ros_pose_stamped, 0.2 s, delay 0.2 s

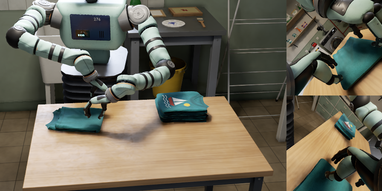R 392 73 73, 0 -20 -98, 0 98 -20, 35, tips 13 16 104, 18 63 106, 4 63 105. L 518 76 72, 0 -20 -98, 0 98 -20, 29, tips 13 -20 104, 18 -61 105, 3 -62 105. Base. Camera 2002 332 941, -89 -3 -46, -5 100 2
right_pose: {position: {x: 0.3920, y: 0.0732, z: 0.0727}, orientation: {x: 0.000, y: 0.995, z: -0.102, w: 0.002}}
right_gripper: {position: 0.0349}
right_thumb: {thumb_x: 0.0128, thumb_y: 0.0157, thumb_z: 0.1042}
right_index: {index_x: 0.0176, index_y: 0.0631, index_z: 0.1055}
right_middle: {middle_x: 0.0035, middle_y: 0.0633, middle_z: 0.1051}
left_pose: {position: {x: 0.5175, y: 0.0762, z: 0.0722}, orientation: {x: -0.001, y: -0.995, z: 0.101, w: 0.000}}
left_gripper: {position: 0.0295}
left_thumb: {thumb_x: 0.0128, thumb_y: -0.0196, thumb_z: 0.1040}
left_index: {index_x: 0.0177, index_y: -0.0608, index_z: 0.1048}
left_middle: {middle_x: 0.0034, middle_y: -0.0625, middle_z: 0.1047}
base: {forward: 0.0000, left: 0.0000, turn_left: 0.000}

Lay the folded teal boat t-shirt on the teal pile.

right_pose: {position: {x: 0.3917, y: 0.0858, z: 0.0489}, orientation: {x: -0.002, y: 0.995, z: -0.096, w: 0.000}}
right_gripper: {position: 0.0281}
right_thumb: {thumb_x: 0.0128, thumb_y: 0.0173, thumb_z: 0.1048}
right_index: {index_x: 0.0176, index_y: 0.0619, index_z: 0.1059}
right_middle: {middle_x: 0.0035, middle_y: 0.0613, middle_z: 0.1056}
left_pose: {position: {x: 0.5172, y: 0.0902, z: 0.0479}, orientation: {x: -0.001, y: -0.996, z: 0.094, w: 0.001}}
left_gripper: {position: 0.0314}
left_thumb: {thumb_x: 0.0128, thumb_y: -0.0176, thumb_z: 0.1050}
left_index: {index_x: 0.0177, index_y: -0.0616, index_z: 0.1053}
left_middle: {middle_x: 0.0034, middle_y: -0.0615, middle_z: 0.1057}
